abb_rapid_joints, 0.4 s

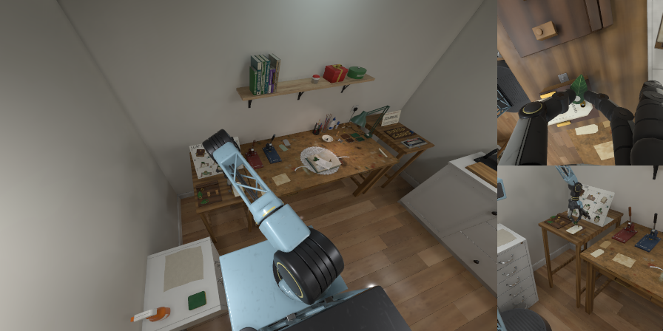R joints -17 81 -19 72 37 33 3, 820 78 930, 0 0 -100, 93 -35 0, 13, tips 0 -20 176, 30 115 165, 0 17 178, -30 116 164. Torso joints 894. Base. Camera 15 180 2043, 63 -20 -75, -30 -95 0
MoveAbsJ [-17.4,81.0,-19.2,71.5,36.6,33.4,3.4], vmax, fine, tool0;
g_MoveTo 13.1;
Set_thumb [0.0,-19.8,176.0];
Set_index [30.3,114.6,165.5];
Set_middle [0.0,16.6,178.3];
Set_ring [-30.3,116.1,163.7];
Set_torso [894.0];
Set_base [0.0,0.0,0.0];

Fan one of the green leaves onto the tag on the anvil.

MoveAbsJ [-15.4,81.6,-19.1,70.7,36.2,33.5,2.5], vmax, fine, tool0;
g_MoveTo 0.0;
Set_thumb [0.0,-17.0,175.8];
Set_index [30.3,120.0,160.7];
Set_middle [0.0,12.8,176.7];
Set_ring [-30.3,115.8,163.9];
Set_base [0.1,0.0,0.0];
